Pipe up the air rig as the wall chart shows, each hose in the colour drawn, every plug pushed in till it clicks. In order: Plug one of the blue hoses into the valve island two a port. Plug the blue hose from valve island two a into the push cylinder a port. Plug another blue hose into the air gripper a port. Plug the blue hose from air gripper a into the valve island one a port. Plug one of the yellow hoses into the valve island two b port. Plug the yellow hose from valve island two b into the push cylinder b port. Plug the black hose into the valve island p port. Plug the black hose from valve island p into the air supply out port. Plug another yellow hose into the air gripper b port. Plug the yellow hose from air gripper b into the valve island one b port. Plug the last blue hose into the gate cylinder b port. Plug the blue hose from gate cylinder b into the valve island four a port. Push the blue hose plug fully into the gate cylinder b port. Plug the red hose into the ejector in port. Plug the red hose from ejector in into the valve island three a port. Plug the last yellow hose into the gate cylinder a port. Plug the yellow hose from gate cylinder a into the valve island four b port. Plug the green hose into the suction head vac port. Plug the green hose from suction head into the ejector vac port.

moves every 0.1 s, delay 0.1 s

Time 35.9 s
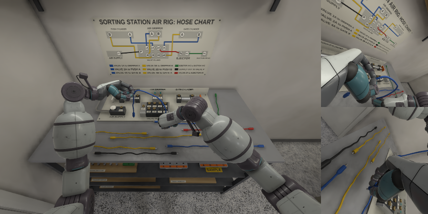C545 R512649360509588546400510501001t522547652i534567654m508570654e612639272 L468605369592534482487483402000t524453634i528435636m509444578e422656264 E500545

R484464531496500507500e478491535 L491503509507505495500e491498501
R478479541494500511500 L487507513510507493500e484496501
R475488547493500513500 L485507516511508492500e489495505
R474495549492501514500 L484506516512509491500
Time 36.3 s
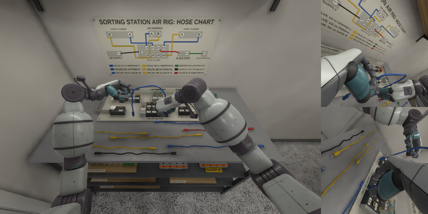C545 R505634371501591541400501500001t522547652i534567654m508570654e603635285 L465606371593531479480492402000t524453634i528435636m509444578e418655264 E500545

R476499549493501515500 L485507515512509491500
R480505549495500512500 L488506514510508492500
R486510548497500507500t500520492 L489505512509506493500
R491513543 L491503509507505495500
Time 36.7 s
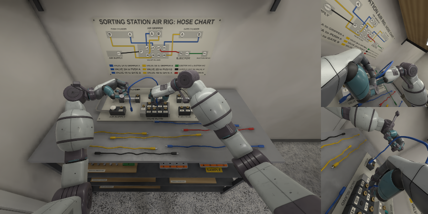C545 R495634390483594531402482501001t522547652i534567654m508570654e590633295 L458609377593523471468511406000t524453634i528435636m509444578e419652269 E500545

R496516536501501501500 L493503506505504496500
R499514527 L497501503
R501512519
R501506511
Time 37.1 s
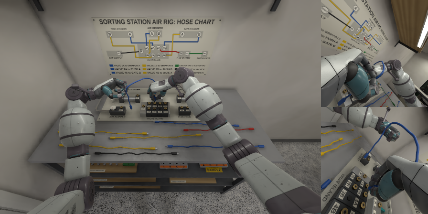C545 R492640406481594529402479502001t522547652i534567654m508570654e582630302 L456610380593520468464520409000t524453634i528435636m509444578e420651273 E500545

hold
hold
hold
hold
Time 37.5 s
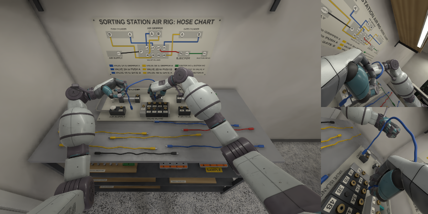C545 R492641409481593530402479502001t522547652i534567654m508570654e581629304 L456610380593520468464520409000t524453634i528435636m509444578e420651273 E500545

hold
hold
hold
hold
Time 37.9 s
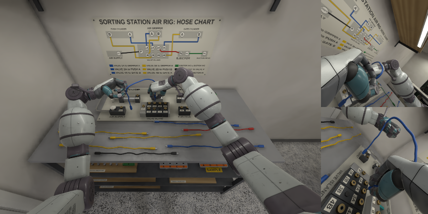C545 R492641409481593531402479502001t522547652i534567654m508570654e581629303 L456610380593520468464520409000t524453634i528435636m509444578e420651273 E500545

L500500500501500500500
hold
R501501499501500500500
R501502496503500499500
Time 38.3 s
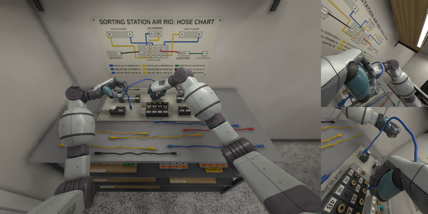C545 R492641409481593531402479502001t522547652i534567654m508570654e581629303 L456610380593521468464521409000t524453634i528435636m509444578e420651273 E500545

R502503494505500497500
R502502494505500497500
R502502495505500497500
R501503495505500498500
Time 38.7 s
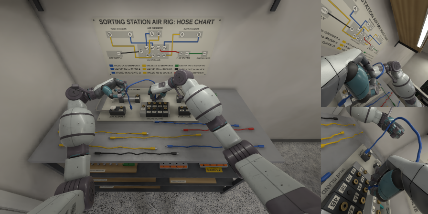C545 R493642407484592536402482501001t522547652i534567654m508570654e583631301 L456610380593521468464521409000t524453634i528435636m509444578e420651273 E500545

R500504497
R499503500501500499500
R498501502t500519493
R498501502
